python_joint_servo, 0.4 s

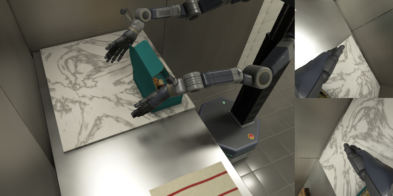R joints 11 74 -31 26 58 -49 80, 827 -135 187, 45 86 -25, 59 -50 -64, 30, tips 55 104 74, 27 144 97, 5 154 102, -18 145 97, -40 123 85. L joints 11 75 -35 27 62 -48 80, 827 117 196, 43 -87 -24, -62 -48 63, 30, tips 57 -104 74, 27 -144 97, 5 -153 102, -18 -145 97, -40 -123 85. Torso joints 650. Base. Camera 1084 751 986, -27 -58 -77, -92 40 2
right.servo_j([0.193, 1.294, -0.541, 0.458, 1.016, -0.857, 1.404])
right.gripper.move(0.030)
right.move_thumb(0.055, 0.104, 0.074)
right.move_index(0.027, 0.144, 0.097)
right.move_middle(0.005, 0.154, 0.102)
right.move_ring(-0.018, 0.145, 0.097)
right.move_little(-0.040, 0.123, 0.085)
left.servo_j([0.187, 1.308, -0.612, 0.463, 1.091, -0.829, 1.405])
left.gripper.move(0.030)
left.move_thumb(0.057, -0.104, 0.074)
left.move_index(0.027, -0.144, 0.097)
left.move_middle(0.005, -0.153, 0.102)
left.move_ring(-0.018, -0.145, 0.097)
left.move_little(-0.040, -0.123, 0.085)
torso.move(0.650)
base.move(0.000, 0.000, 0.000)

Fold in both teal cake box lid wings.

right.servo_j([0.218, 1.213, -0.583, 0.648, 0.930, -0.884, 1.557])
right.move_thumb(0.055, 0.103, 0.075)
right.move_little(-0.040, 0.123, 0.086)
left.servo_j([0.216, 1.233, -0.656, 0.650, 0.999, -0.850, 1.569])
left.move_thumb(0.056, -0.104, 0.074)
left.move_index(0.027, -0.144, 0.098)
